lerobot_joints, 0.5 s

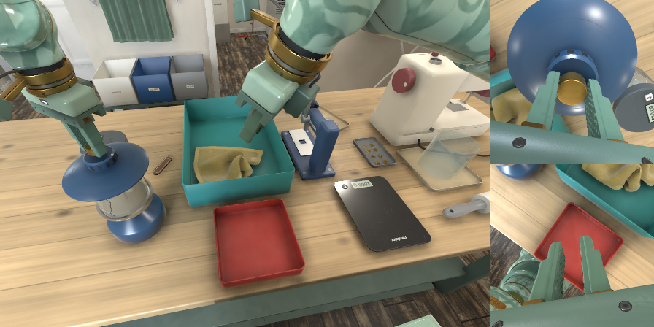R joints 103 42 -72 124 -120 107 7, 400 -101 334, 28 27 -92, 69 -73 0, 18. L joints 122 32 -115 89 143 -97 41, 505 178 269, 0 0 -100, 64 77 0, 27. Torso joints 394. Base. Head -14 46. Camera 125 -20 552, 68 -17 -72, -25 -97 0
{"right_j1.pos": 103.2, "right_j2.pos": 42.0, "right_j3.pos": -72.5, "right_j4.pos": 124.4, "right_j5.pos": -120.1, "right_j6.pos": 106.6, "right_j7.pos": 7.0, "right_grip.pos": 16, "left_j1.pos": 121.5, "left_j2.pos": 31.6, "left_j3.pos": -114.8, "left_j4.pos": 89.3, "left_j5.pos": 142.6, "left_j6.pos": -97.4, "left_j7.pos": 40.5, "left_grip.pos": 24, "t1.pos": 394.0, "forward.pos": 0.0, "left.pos": 0.0, "turn_left.pos": 0.0, "pan.pos": -14.3, "tilt.pos": 45.9}

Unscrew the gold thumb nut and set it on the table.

{"right_j1.pos": 103.0, "right_j2.pos": 42.0, "right_j3.pos": -72.5, "right_j4.pos": 124.4, "right_j5.pos": -120.2, "right_j6.pos": 106.4, "right_j7.pos": 7.0, "right_grip.pos": 16, "left_j1.pos": 125.0, "left_j2.pos": 29.6, "left_j3.pos": -120.7, "left_j4.pos": 89.4, "left_j5.pos": 144.4, "left_j6.pos": -92.5, "left_j7.pos": 99.6, "left_grip.pos": 0, "t1.pos": 395.2, "forward.pos": 0.0, "left.pos": 0.1, "turn_left.pos": 0.0, "pan.pos": -14.2, "tilt.pos": 45.9}
